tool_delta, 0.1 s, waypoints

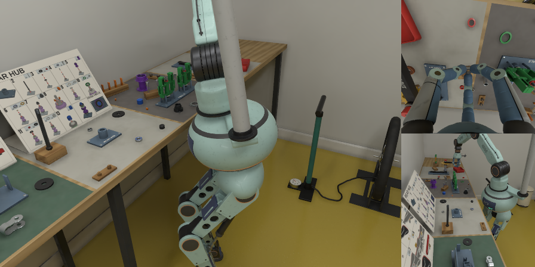R 31 482 1662, 1 100 2, -81 2 -58, 9, tips 0 -12 146, 11 6 146, -11 6 146. Base. Camera 1428, -2 50 87, 100 4 0

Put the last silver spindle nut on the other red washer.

R524603468504499467491t500504498i495497497m505497497 B500500500
